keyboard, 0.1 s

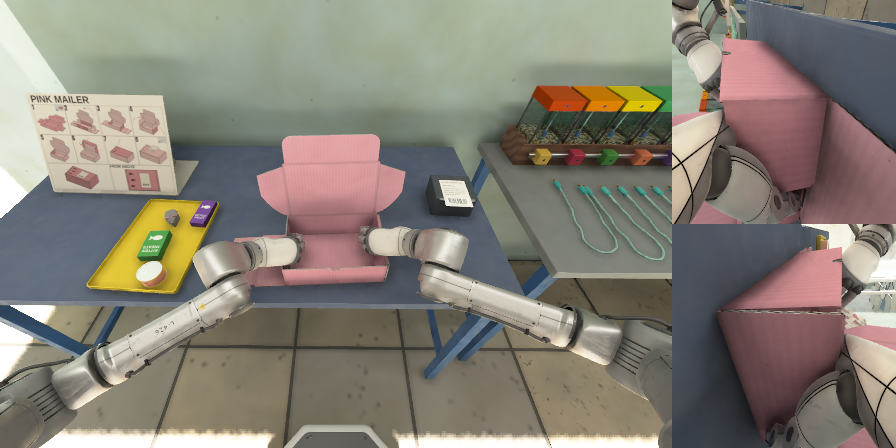R 110 603 489, -2 64 76, -100 0 -2, 16, tips 16 35 134, 25 68 135, 7 66 135, -12 64 131. L -127 605 465, -2 62 78, -100 0 -3, 0, tips 17 -42 134, 24 -57 135, 6 -57 136, -11 -57 131. Base. Head 0 48. Camera 631, 0 74 67, 100 0 0

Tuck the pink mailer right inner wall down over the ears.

R> x15 L> thumb 0 1 0 middle 0 -1 1
